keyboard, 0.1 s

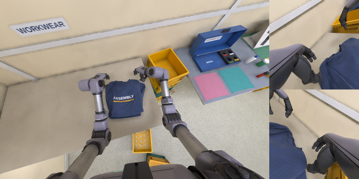R 30 680 384, -15 99 -2, -58 -7 81, 52, tips 15 13 124, 23 80 125, 5 80 125, -14 80 122, -35 80 110. L -233 675 330, 12 99 5, -14 7 -99, 50, tips 15 -14 124, 23 -80 125, 5 -79 125, -14 -80 122, -35 -80 110. Base. Camera 834, 0 93 36, 100 0 0

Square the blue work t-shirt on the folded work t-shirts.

R> a3 f8 w3 e1 x1 L> d1 f5 w5 k1 q1 z3 thumb 0 2 0 ring 0 -1 0
